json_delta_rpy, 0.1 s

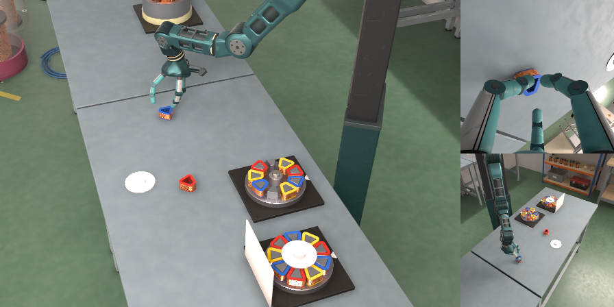R 517 -19 59, 3 45 -89, 37 83 43, 44, tips 0 -14 153, 12 7 153, -55 32 153. Base. Camera -81 1564 1296, 18 -73 -66, -97 -24 0

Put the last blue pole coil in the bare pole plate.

{"arm": {"position": {"x": -2.0, "y": -0.5, "z": -6.0}}}
